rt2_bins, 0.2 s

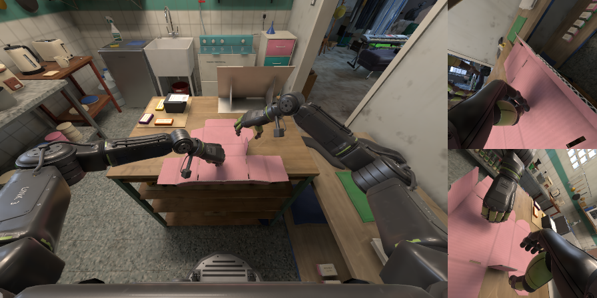R 574 -103 126, 24 0 -97, 25 96 6, 62, tips 16 9 124, 21 85 125, 4 86 125, -12 86 122, -27 88 109. L 495 35 28, 33 0 -94, -1 100 0, 0, tips 13 -56 118, 22 -50 124, 2 -51 125, -12 -51 122, -28 -53 109. Base. Head 0 48. Camera 102 0 563, 67 0 -74, 0 -100 0

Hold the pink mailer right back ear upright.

0 144 122 120 116 121 161 90 128 128 128 128 128 128 128 128 128 128 128 128 128 128 128 128 128 119 128 126 128 255 126 141 135 129 121 132 128 124 130 128 128 128 128 128 128 128 128 128 128 128
